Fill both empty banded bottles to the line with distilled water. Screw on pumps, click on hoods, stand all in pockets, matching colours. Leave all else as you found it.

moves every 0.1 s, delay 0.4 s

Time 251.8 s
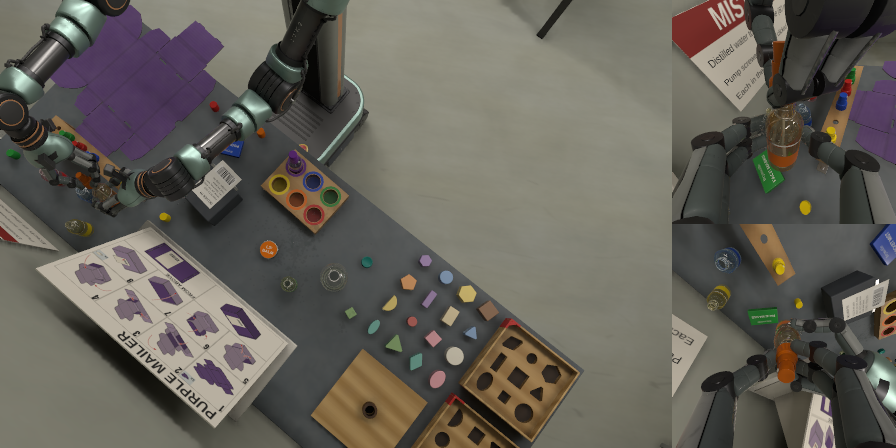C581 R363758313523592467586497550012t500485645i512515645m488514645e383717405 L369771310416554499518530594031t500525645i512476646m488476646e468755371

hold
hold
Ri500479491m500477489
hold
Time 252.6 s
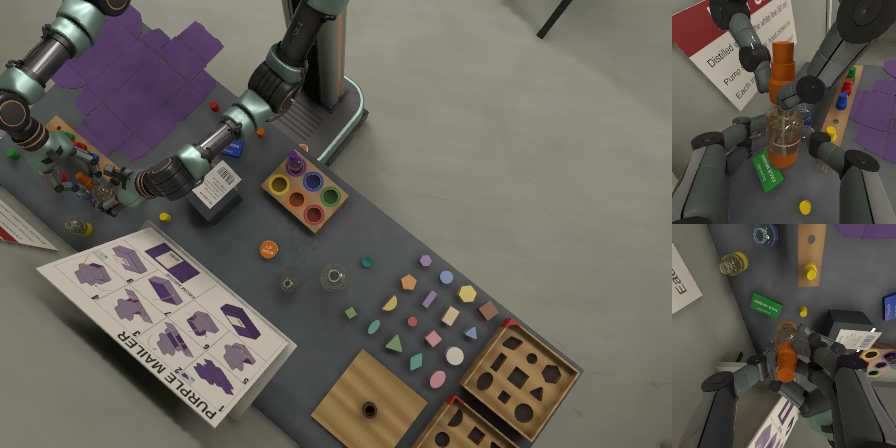C581 R364758313523591467564512576012t500485645i512515645m488514645e383716405 L369771310416554499518530594031t500524645i512476646m488476646e468755371

R500493506503508497500
R498489507505519493500
R498490507507532489500
R498490507509540486500
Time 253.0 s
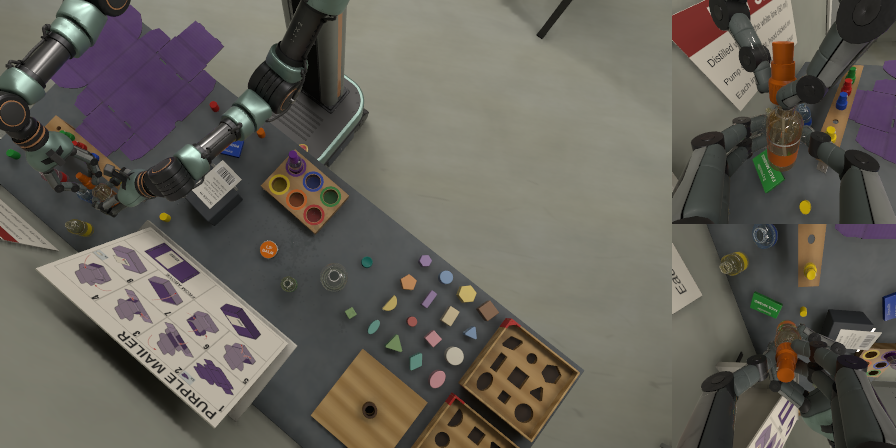C581 R364758313523592467565511575012t500485645i512515645m488514645e383716405 L369771310416554499518530594031t500524645i512476646m488476646e468755371

R499490506510543484500
R499490506511544484500
R499491506511544484500
R498492506510541485500
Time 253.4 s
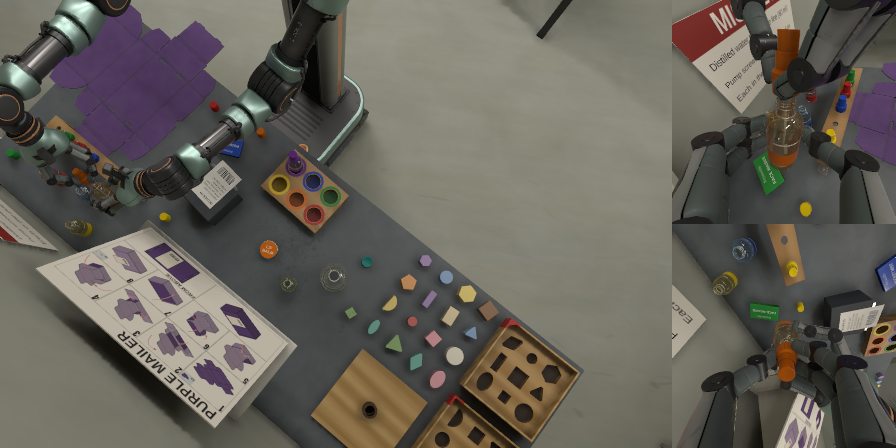C581 R362755315522592467590494544012t500485645i512515645m488514645e383718406 L369770310416554499518530594031t500524645i512476646m488476646e468755371

R498493505509536487500
R499495504507525490500
R500496503503513495500
hold
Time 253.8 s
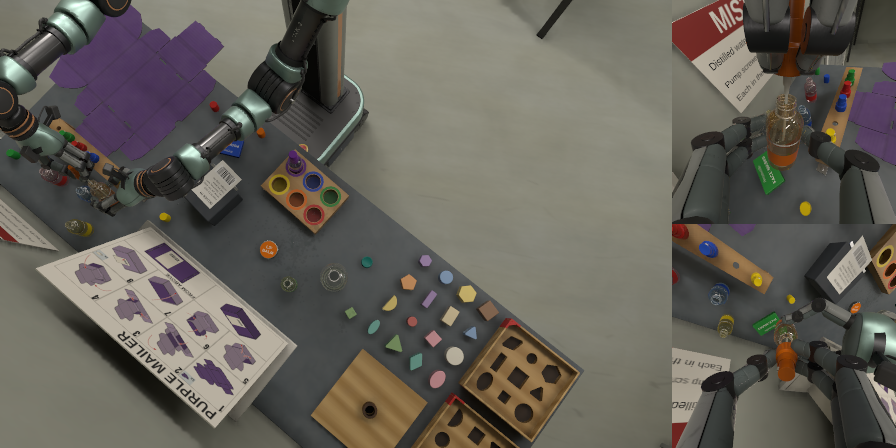C581 R362751317523592467594471484012t500485645i512515645m488514645e382718406 L369770310416554499518530594031t500524645i512476646m488476646e468755371

hold
hold
hold
hold
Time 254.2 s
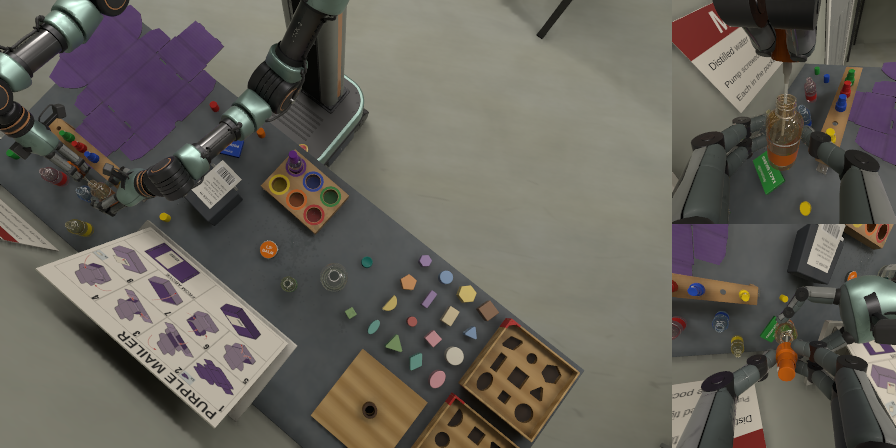C581 R361750317523592467585465461012t500485645i512515645m488514645e382718406 L369770310416554499518530594031t500524645i512476646m488476646e468755371

hold
hold
hold
hold
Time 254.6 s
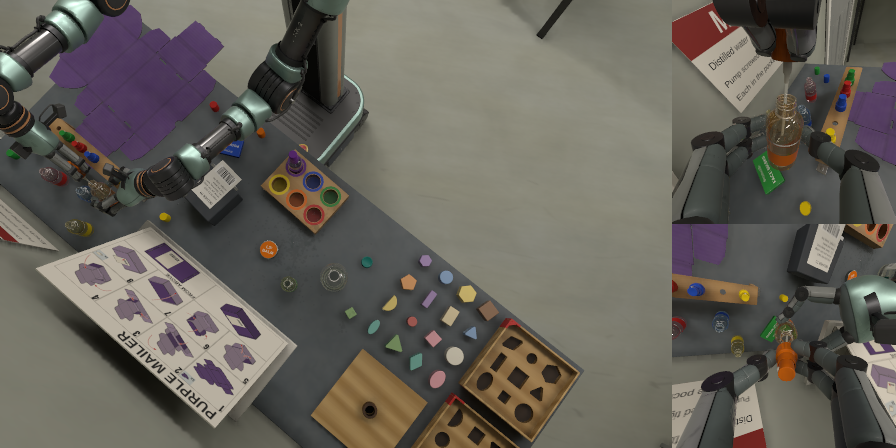C581 R361750317523592467585465461012t500485645i512515645m488514645e382718406 L369770310416554499518530594031t500524645i512476646m488476646e468755371

hold
hold
hold
hold
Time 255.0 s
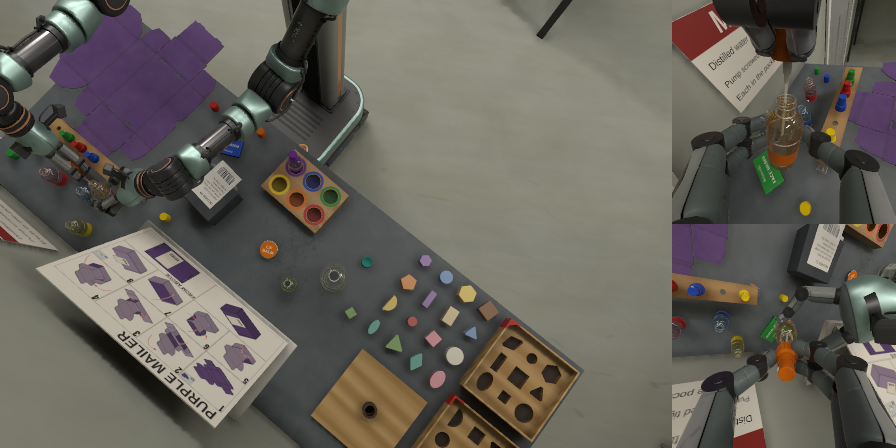C581 R361750317523592467585465461012t500485645i512515645m488514645e382718406 L369770310416554499518530594031t500524645i512476646m488476646e468755371

hold
hold
R503504500
R504509499
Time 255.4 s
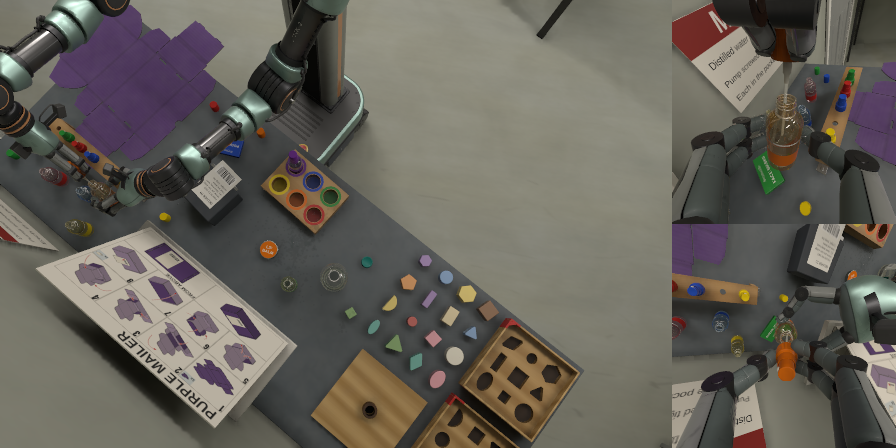C581 R361750317523592467585465461012t500485645i512515645m488514645e382718406 L369770310416554499518530594031t500524645i512476646m488476646e468755371

R505513498
R505513497
R504511497
R503507499
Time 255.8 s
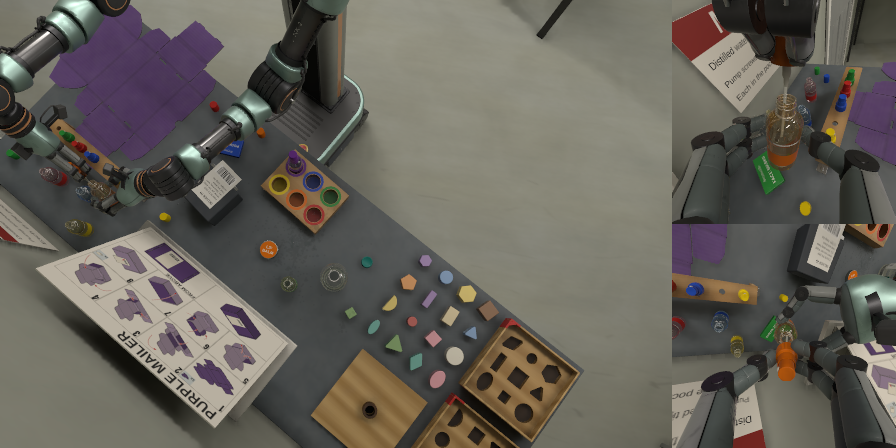C581 R362751317523592467585465461012t500485645i512515645m488514645e382718406 L369770310416554499518530594031t500524645i512476646m488476646e468755371

R502504500499497501500
R502502501498492503500
R502501500495481507500
R502501500493472510500
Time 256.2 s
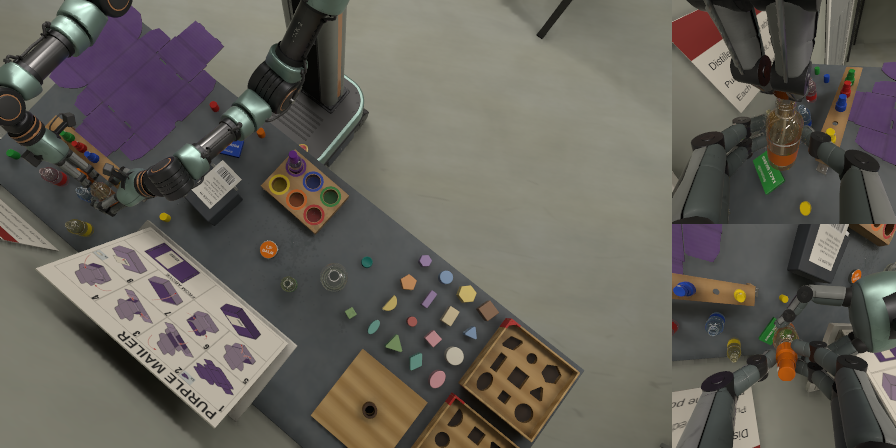C581 R363757315523592467585465461012t500485645i512515645m488514645e383718406 L369770310416554499518530594031t500524645i512476646m488476646e468755371

R502501500492466513500
R502501501491463514500
R502501501490461514500
R501501501490462514500
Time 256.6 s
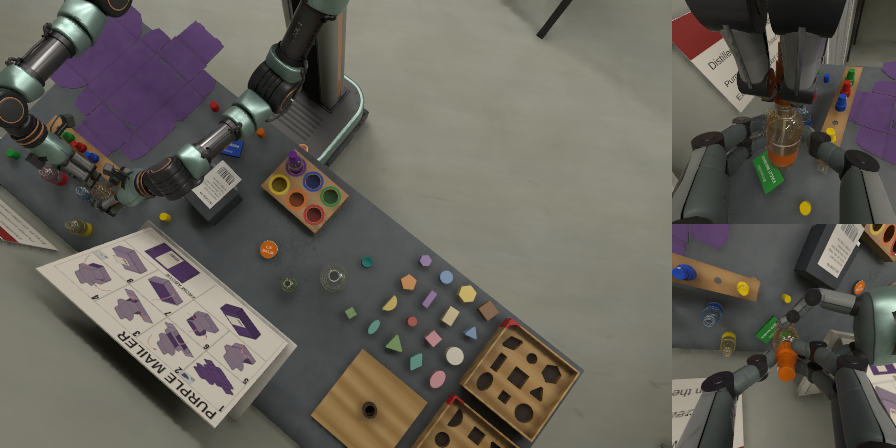C581 R363758314523592467594471484012t500485645i512515645m488514645e383718405 L369770310416554499518530594031t500524645i512476646m488476646e468755371

R501500500491463514500
R502500501492465513500
R502499501493470510500
R501499502494477508500i500478490m500478490
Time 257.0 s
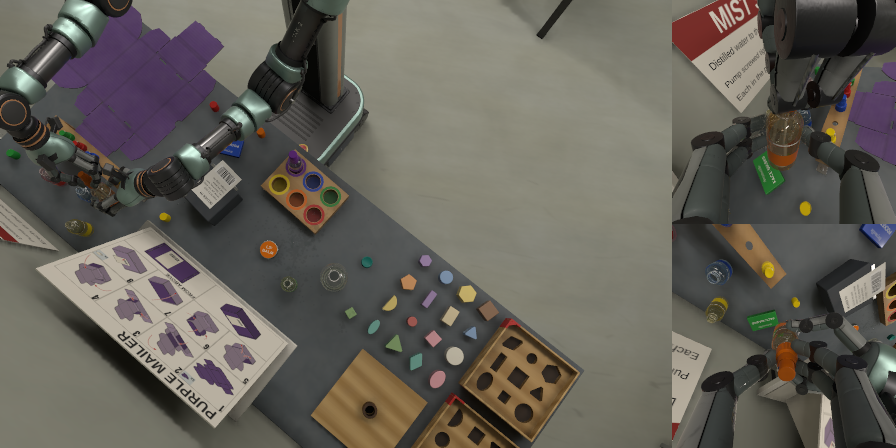C581 R364759314523592467592491539012t500485645i512515645m488514645e383718405 L369770310416554499518530594031t500524645i512476646m488476646e468755371

R500499502496486505500
hold
hold
hold
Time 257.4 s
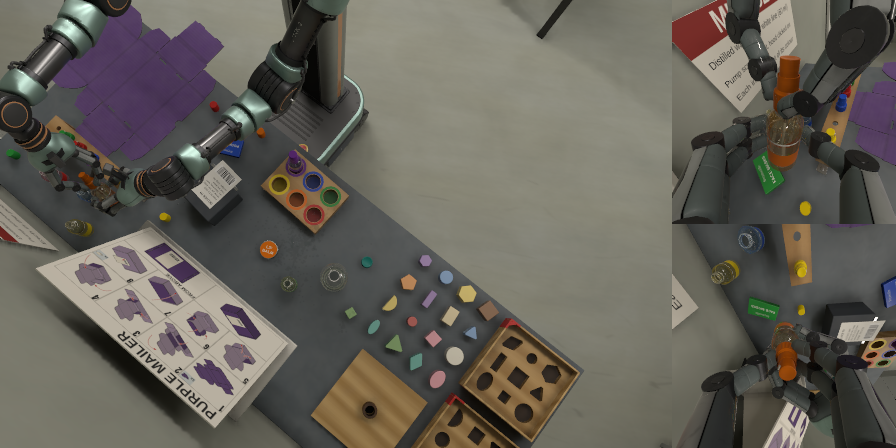C581 R364759313523592467570508571012t500485645i512516646m488513645e383717405 L369770310416554499518530594031t500525645i512477646m488477646e468755371

hold
hold
R501499502500501500500
R501499503503512496500
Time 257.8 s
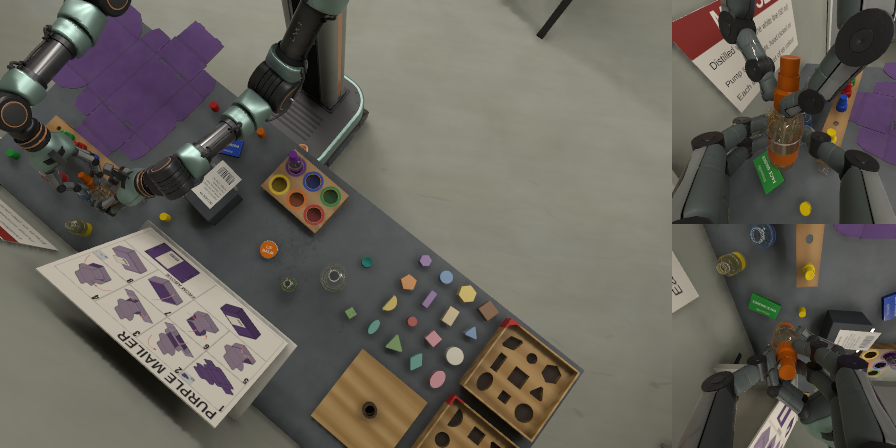C581 R364759313523592467565511576012t500485645i512516646m488513645e383717405 L369770310416554498517530594031t500525645i512477646m488477646e468755371

R501499503506526491500
R500499503510539486500
R500499503512547483500
R500499503512550482500
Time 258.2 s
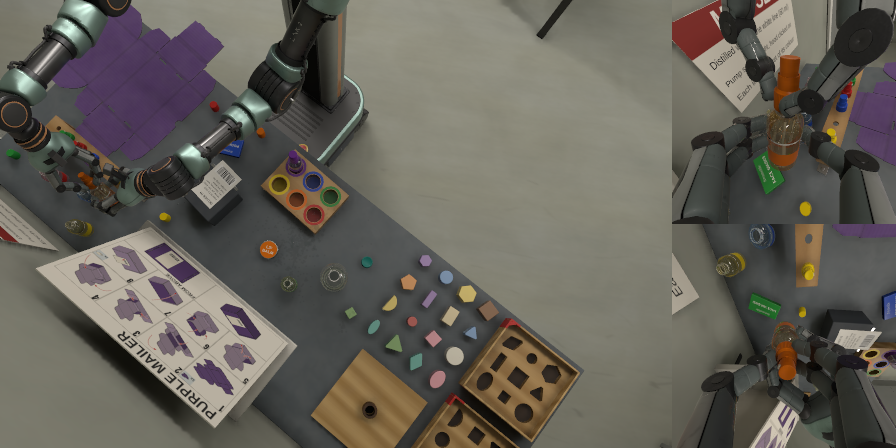C581 R364759313523592467570508571012t500485645i512516646m488513645e383717405 L369770310416554498517530594031t500525645i512477646m488477646e468755371

R501500503512553481500
R501499503513553481500
R501499503513552481500t500528484i500477489m500480491
R501499504513552481500
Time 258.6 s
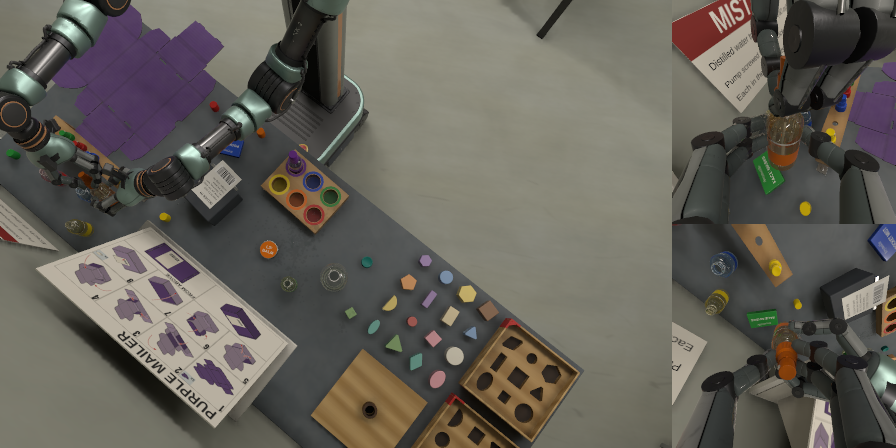C581 R364759314523592467597482517012t500485645i512516646m488513645e383717405 L369770310416554499518530594031t500525645i512477646m488477646e468755371

R501499504512552481500
R502499503513553481500
R502499503513552482500
R502498503513553481500
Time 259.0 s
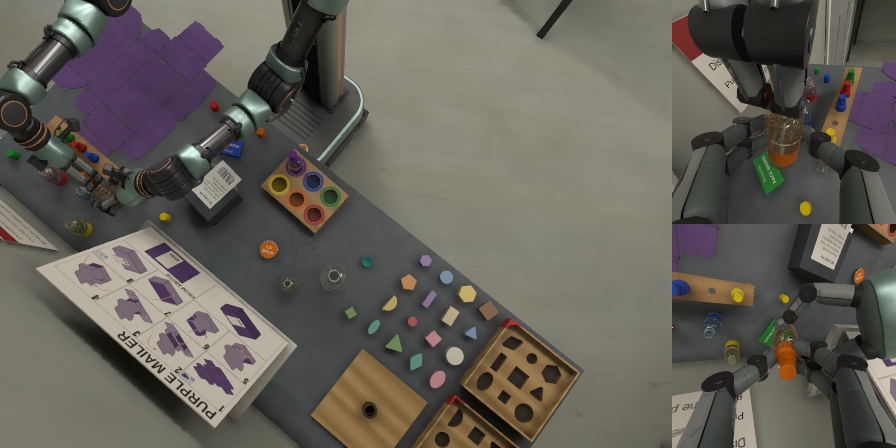C581 R364760314523592467574462445012t500486645i512516646m488513645e383718405 L369770310416554499518530594031t500525645i512477646m488477646e468755371

R502498503512551481500
R502498502513552481500
R502498502513552481500
R502498502513553481500
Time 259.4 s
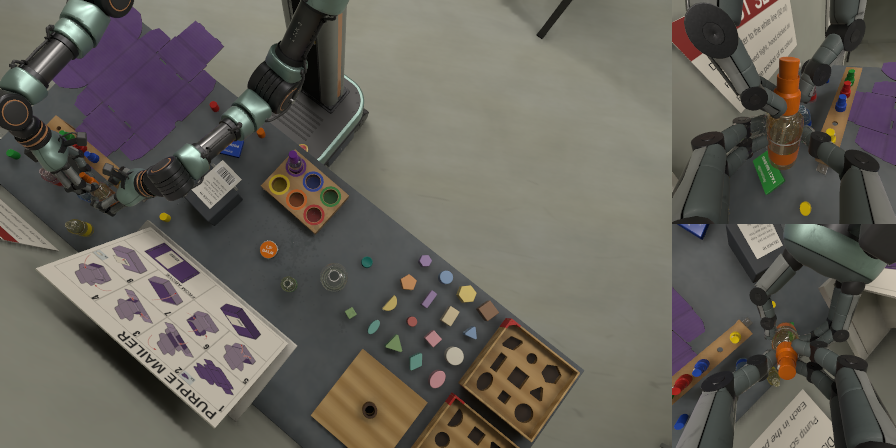C581 R364760315523592467505465406012t500486645i512516646m488513645e384719406 L369770310416554499518530594031t500525645i512477646m488477646e468755371

R502498502513552482500
R502498501513552482500
R502497501513553481500
R501497501512552481500
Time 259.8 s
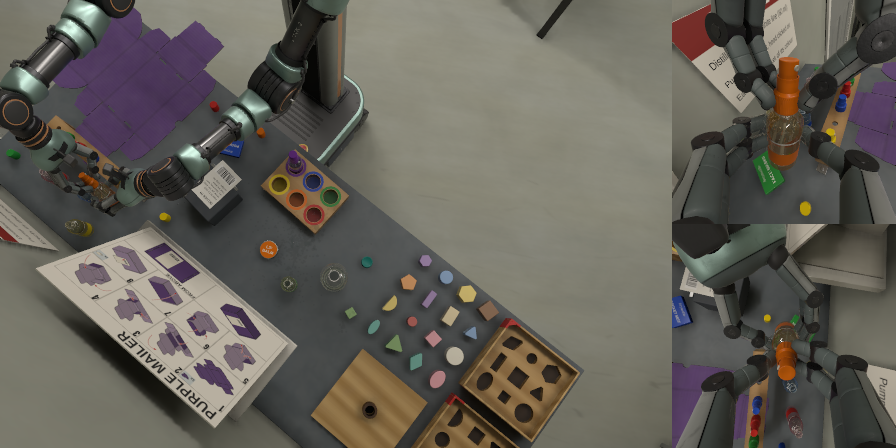C581 R364760315523592467434490426012t500486645i512516646m488513645e384719406 L369770310416554499518530594031t500525645i512477646m488477646e468755371

R501497501512552481500
R501498501513552482500
R500498501513553481500
R500497501513553481500
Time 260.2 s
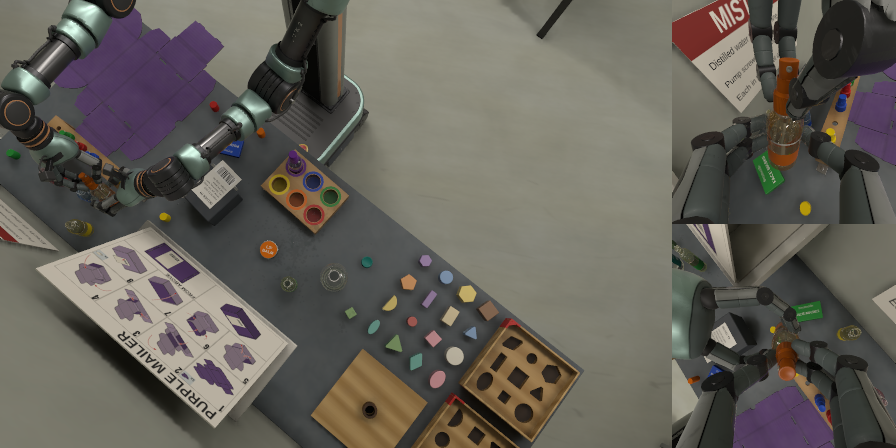C581 R365760314523592467403521491012t500486645i512516646m488513645e384719406 L369770310416554499518530594031t500525645i512476646m488477646e468755371

R500498501513553481500
R500498501512552481500
R499498501512550482500
R499498502511545484500
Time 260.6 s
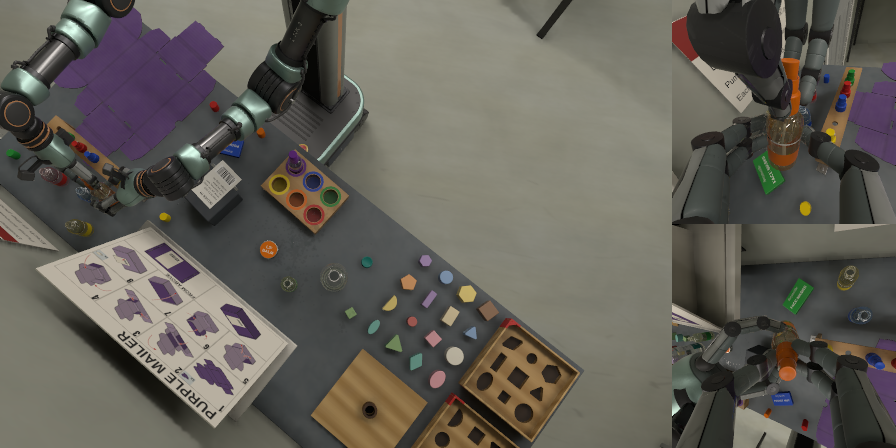C581 R365760314523592467432539562012t500486645i512516646m488513645e384718405 L369770310416554499518530594031t500525645i512477646m488477646e468755371

R500497502509536487500
R500498502505522492500
R500498502502509497500
hold
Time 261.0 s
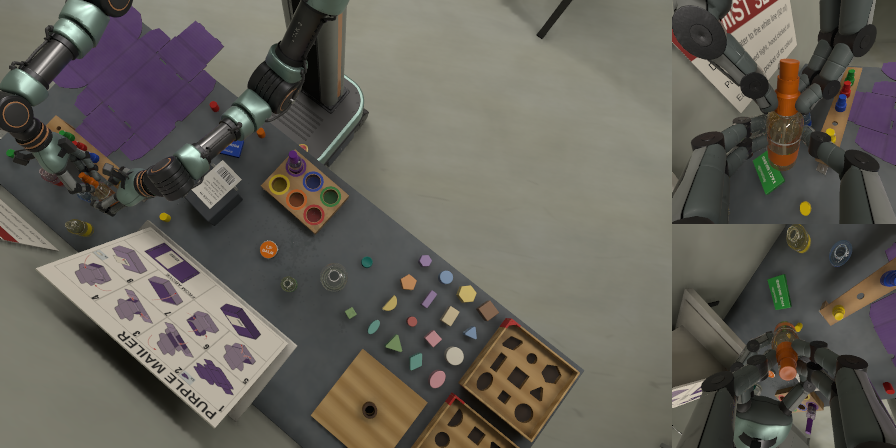C581 R365760313523592467498534594012t500486645i512516646m488513645e384717405 L369770310416554499518530594031t500525645i512476646m488477646e468755371

R501497503
hold
hold
hold
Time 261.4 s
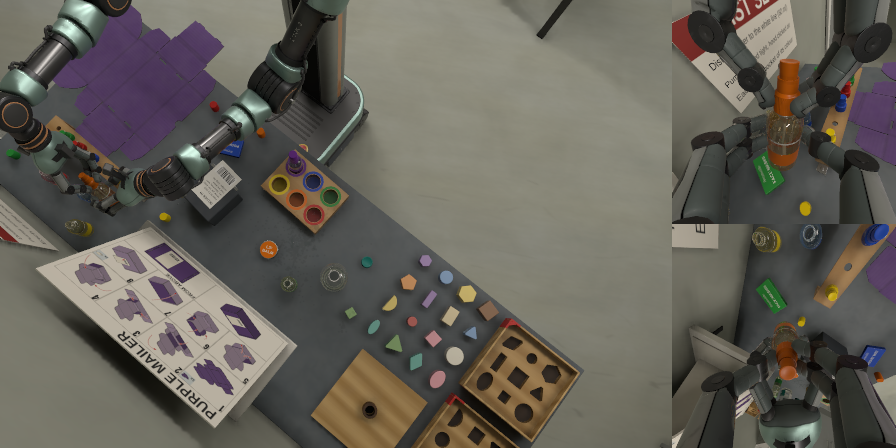C581 R364760313523592467519529594012t500486645i512516646m488513645e383717405 L369770310416554499518530594031t500525645i512476646m488477646e468755371

hold
R501498502500498501500t500520491i500483493m500485494
R501498502499496502500t500506498i500495499m500496499
R501498502497491503500t500499500i500501500m500501500
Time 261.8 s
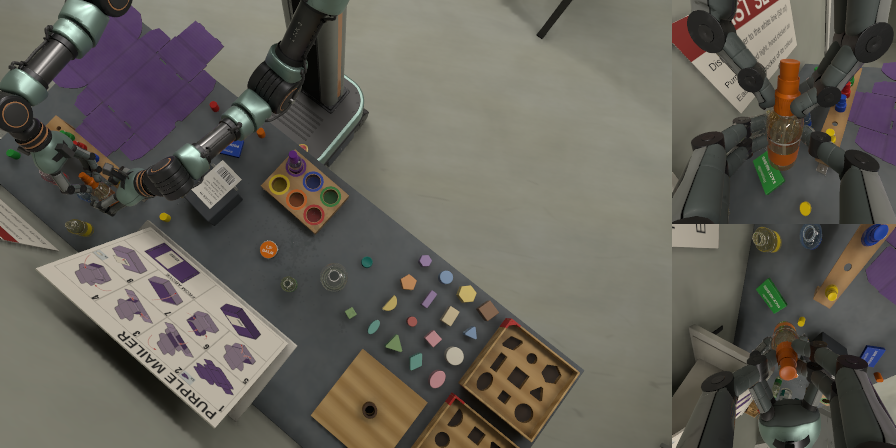C581 R364759313523592467518529594012t500486645i512516646m488513645e384717405 L369770310416554499518530594031t500525645i512477646m488477646e468755371

R501498503496486505500t500498500i500502500m500502500
R501498503495479508500t500497499i500503499m500503499
R501499503493471511500t500495499i500503499m500504499
R501499503491462514500t500493500i500506500m500507500
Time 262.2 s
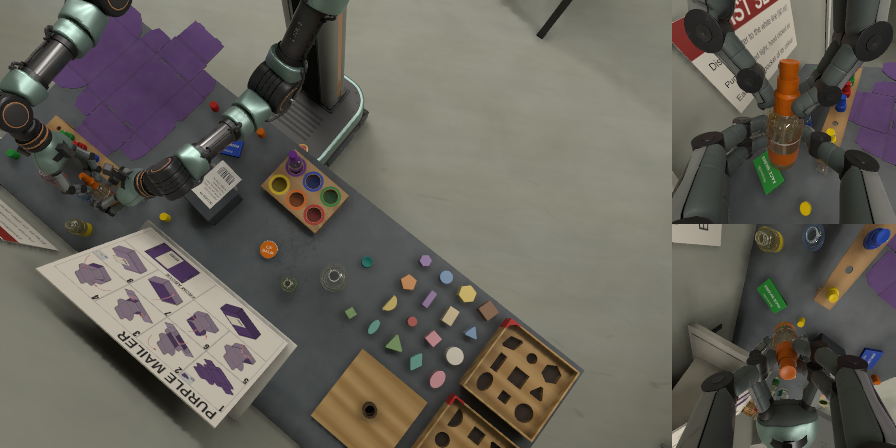C581 R365759313523592467512531594015t500484646i512518646m488515646e384717405 L369770310416554499518530594031t500525645i512476646m488477646e468755371

R502499503489454516500m500508501
R502499503488451517500i500501501m500505501
R502500503488451517500m500502501
R501500504488450518500i500499500
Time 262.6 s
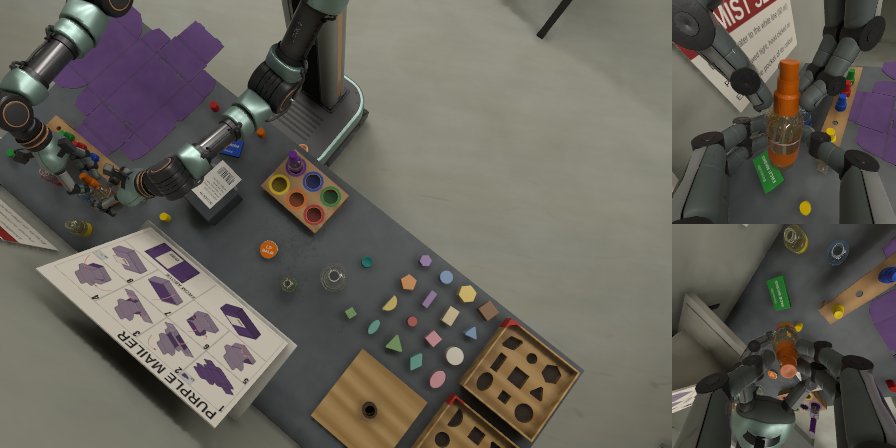C581 R365759313522592467470538587024t500479645i512522646m488519646e384718405 L369770310416554499518530594031t500525645i512477646m488477646e468755371

R501500504487450518500
R501499503487451518500
R501499503488451518500
R500499503488450518500
